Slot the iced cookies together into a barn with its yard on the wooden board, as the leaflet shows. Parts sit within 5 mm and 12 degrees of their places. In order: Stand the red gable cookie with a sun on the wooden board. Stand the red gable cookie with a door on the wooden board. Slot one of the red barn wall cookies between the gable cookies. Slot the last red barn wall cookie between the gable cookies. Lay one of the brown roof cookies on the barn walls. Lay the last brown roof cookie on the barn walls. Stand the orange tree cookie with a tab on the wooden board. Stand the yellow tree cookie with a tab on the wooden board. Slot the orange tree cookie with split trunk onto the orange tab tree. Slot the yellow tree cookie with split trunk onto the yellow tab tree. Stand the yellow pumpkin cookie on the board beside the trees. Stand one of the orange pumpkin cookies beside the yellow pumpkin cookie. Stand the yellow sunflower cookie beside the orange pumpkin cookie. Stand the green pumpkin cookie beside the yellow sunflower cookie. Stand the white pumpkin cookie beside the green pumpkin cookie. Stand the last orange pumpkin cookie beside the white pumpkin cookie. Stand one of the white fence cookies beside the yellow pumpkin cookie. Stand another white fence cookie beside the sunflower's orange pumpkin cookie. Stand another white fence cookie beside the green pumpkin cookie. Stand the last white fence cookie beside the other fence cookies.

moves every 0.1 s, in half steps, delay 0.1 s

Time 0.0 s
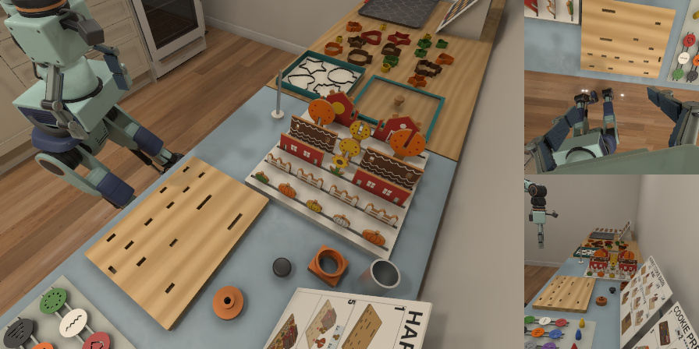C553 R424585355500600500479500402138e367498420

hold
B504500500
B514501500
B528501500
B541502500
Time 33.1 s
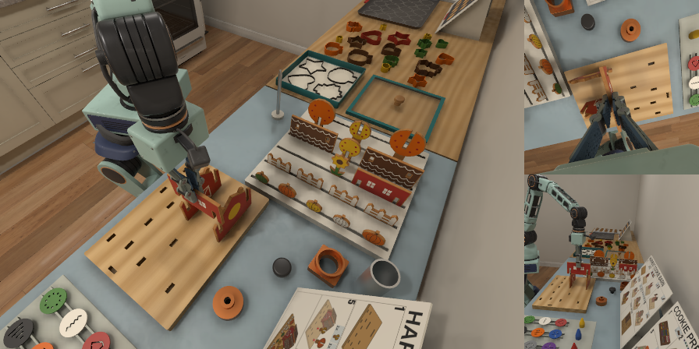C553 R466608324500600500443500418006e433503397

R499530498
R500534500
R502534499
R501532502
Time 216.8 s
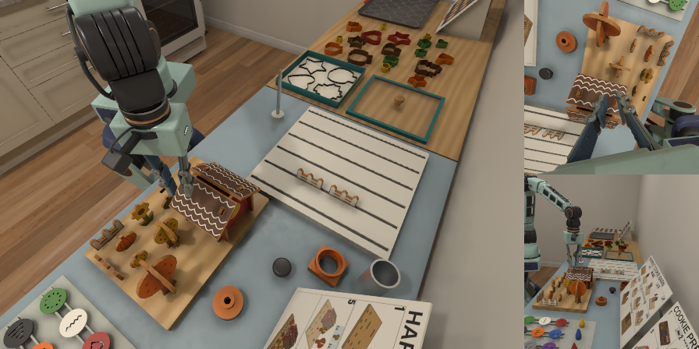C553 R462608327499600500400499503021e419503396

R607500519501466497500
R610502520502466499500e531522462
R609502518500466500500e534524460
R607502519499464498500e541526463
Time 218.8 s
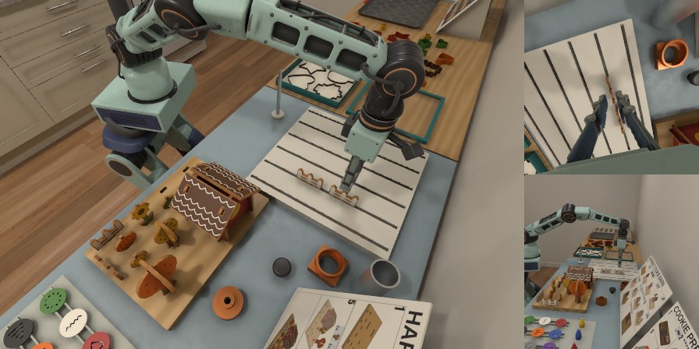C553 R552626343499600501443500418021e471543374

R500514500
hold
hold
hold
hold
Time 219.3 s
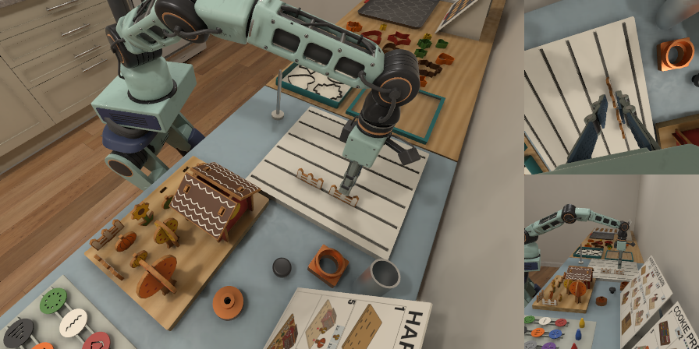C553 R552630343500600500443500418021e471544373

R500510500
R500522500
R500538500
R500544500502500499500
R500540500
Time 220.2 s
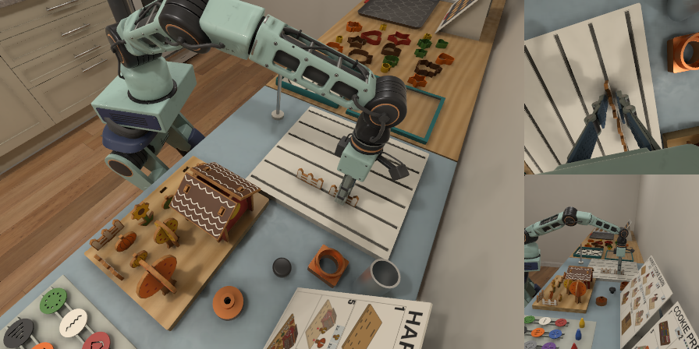C553 R552641343500600501443501418021e472547372

R500500500500500500486
hold
hold
hold
hold
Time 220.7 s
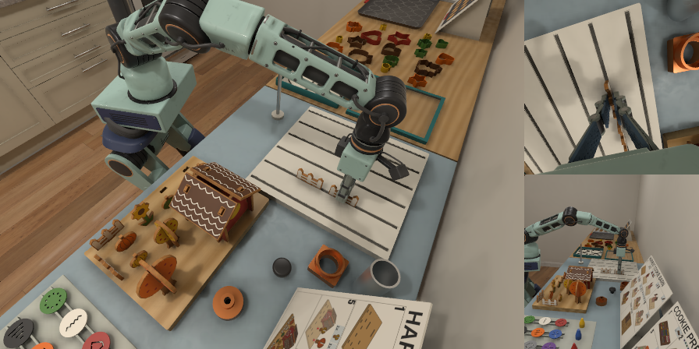C553 R552641343500600501443501418007e472547372

R500500500500500500497
hold
hold
hold
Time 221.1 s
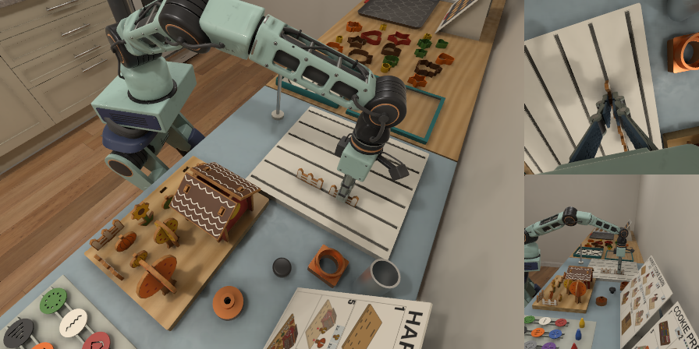C553 R552641343500600501443501418006e472547372

hold
R500484500
R500466500
R496446500500502500500
R487436501500504500500e482470504
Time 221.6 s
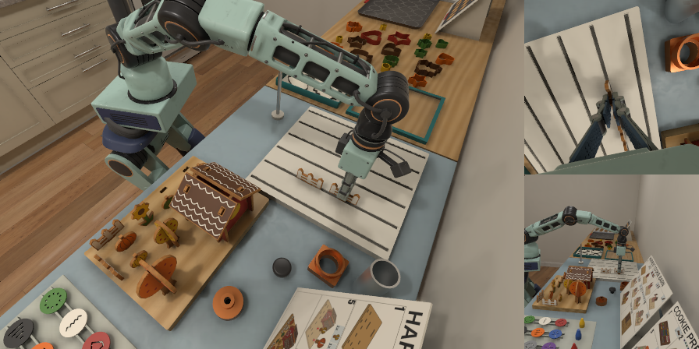C553 R552637343500600501443501418006e472546372

R462428502500514500500e458448504
R435428504501524502500e440430509
R414436505501532502500e427420514
R405454506501536502500e422422522
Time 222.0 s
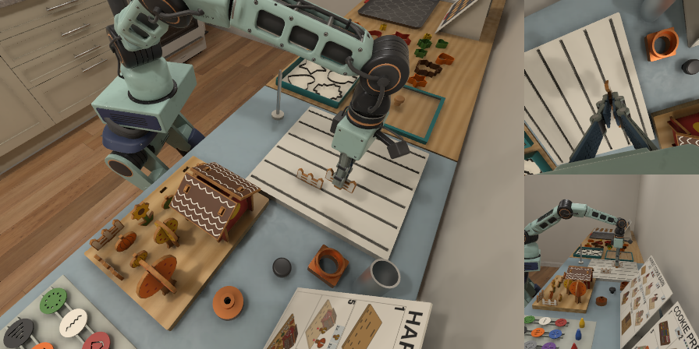C553 R546625343501600501437501422006e463535374

R401470506501538502500e422428526
R402478508501538502500e428438532
R399480507501538502500e431444537
R399482507501538502500
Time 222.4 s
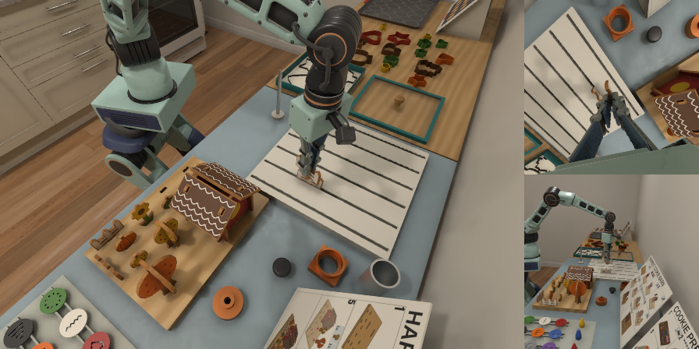C553 R523615345501600500417501445006e446519380

R401482506501538502500
R402482508501538502500
R401482506502538503500
R402484508502538503500
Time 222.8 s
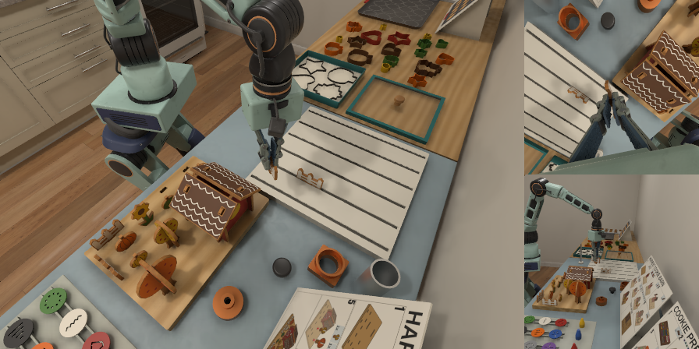C553 R502611346501600500404501471006e433508391

R404484507501538502500
R402482508501536502500
R401482506501536502500
R403484505501538502500
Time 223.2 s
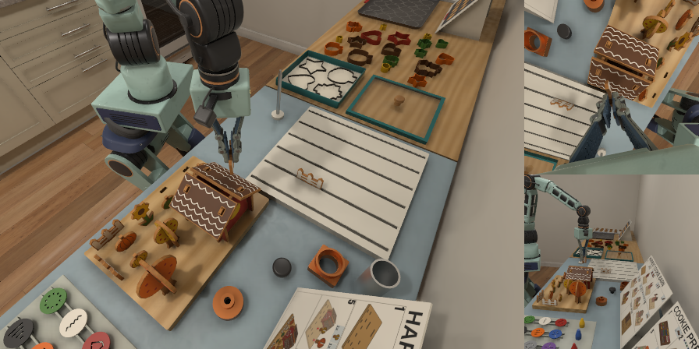C553 R481607348500600500400500499006e424501405

R404486507501538502500
R406488508499536503500
R410496506499534503500
R417508506501532502500
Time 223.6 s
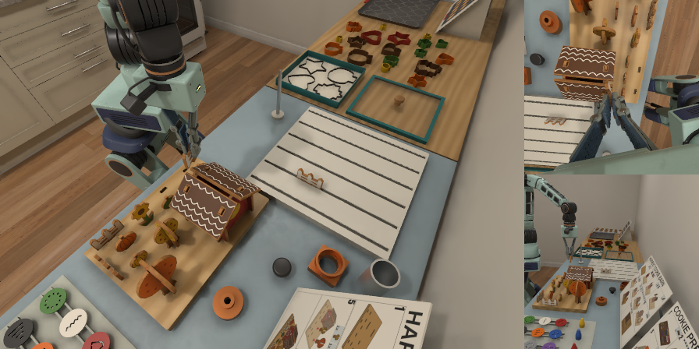C553 R460604349500600500404500526006e420498420

R423524505501530502500
R432536504501526502500
R445548503501520502500
R457554503499516503500
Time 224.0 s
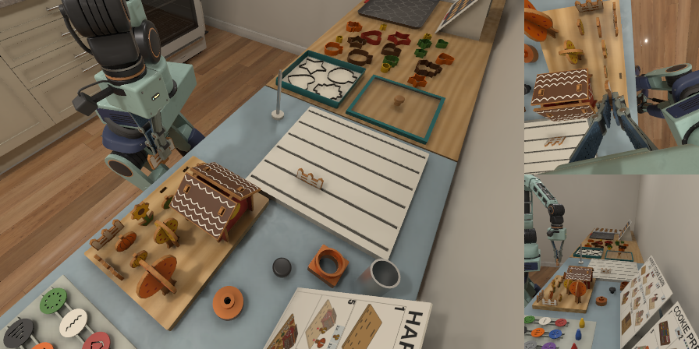C553 R443608350500600500412500547006e418497424

R471556502499512503500
R480556503501508502500
R487554501500504500500
R489552502498504501500
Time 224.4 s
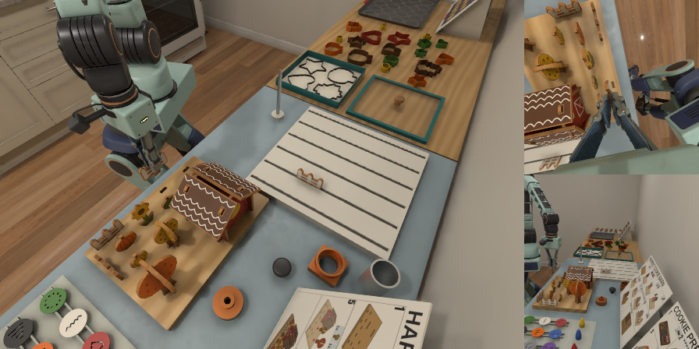C553 R436620351499600501417499555006e417498418

R494546501
R497536499e493506469
R499532498
R498528501
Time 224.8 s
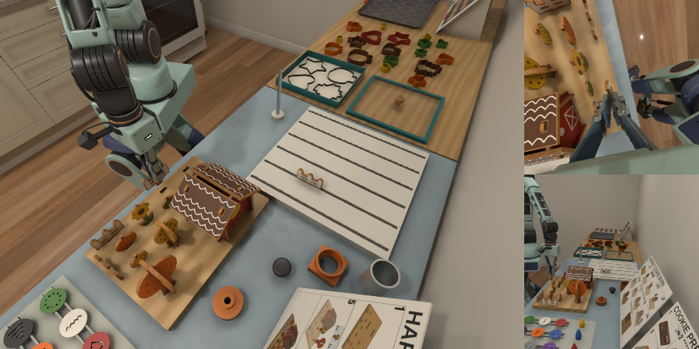C553 R434629351499600501418499557006e417499411

R501522502
R500514500
hold
hold
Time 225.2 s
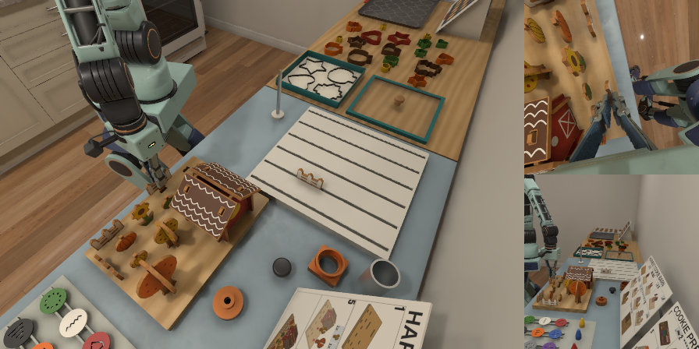C553 R434635351499600500418499557006e416500407

R500500500
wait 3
R500502500
R503504501
R503508501
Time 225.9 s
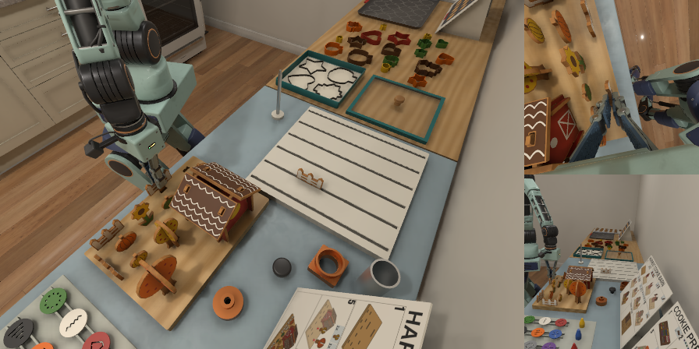C553 R434636351499600500418499557006e416500407

R503508501
R500508500
R500508500
R500510500
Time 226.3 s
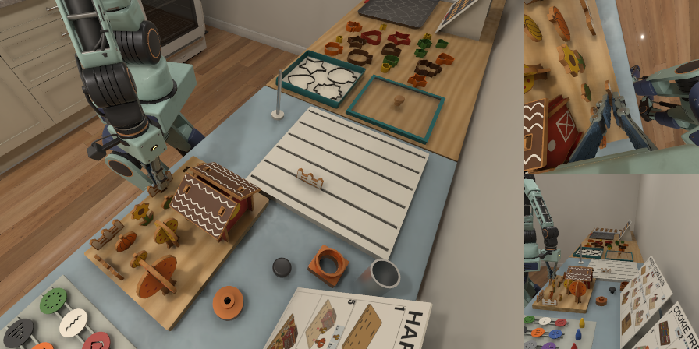C553 R435637351499600500418499557006e416500405

R500510500
R500508500
R498508501
R498506501
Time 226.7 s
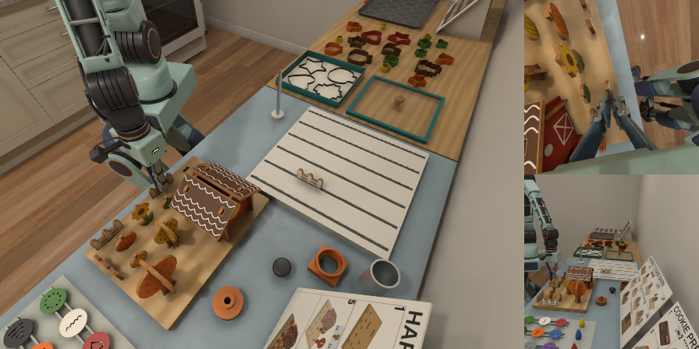C553 R435640351499600500418499557006e416501403

hold
R500502500500500500506
hold
hold
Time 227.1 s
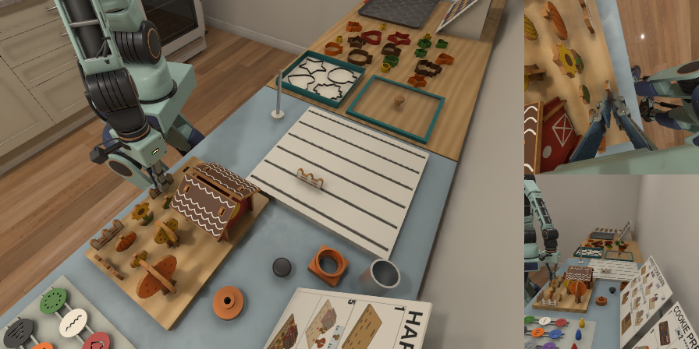C553 R435640351499600501418499557009e416501403

hold
hold
hold
R500484500500500500510
R500462500
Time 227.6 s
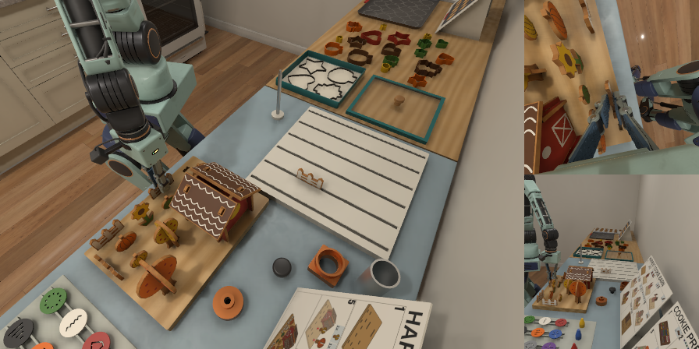C553 R435640351499600501418499557012e416501403

R503436501
R507416500500498500500
R519404500502492499500
R534402503504484500500
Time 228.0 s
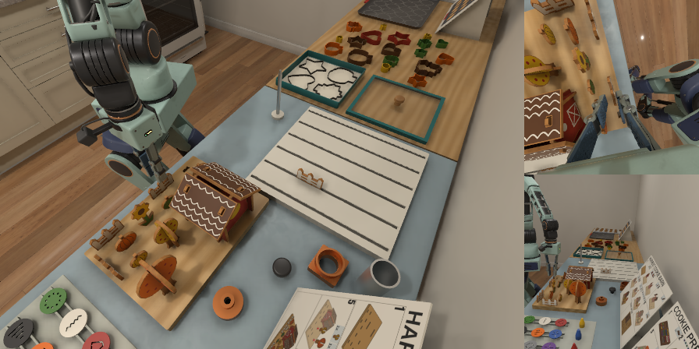C553 R436625351499600500417499556022e417498414

R558418502505474501500
R577442503505466501500
R585470502507462500500
R585490502507462500500
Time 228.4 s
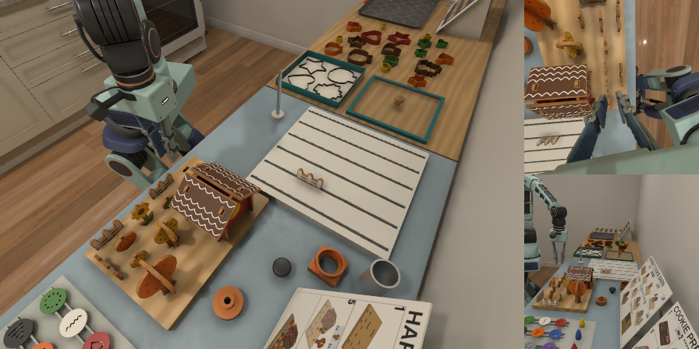C553 R449609352498600503407497537022e419497422

R585506502507462500500
R586512504507462500500
R584516503505462501500e513516433
R585518502504462500500
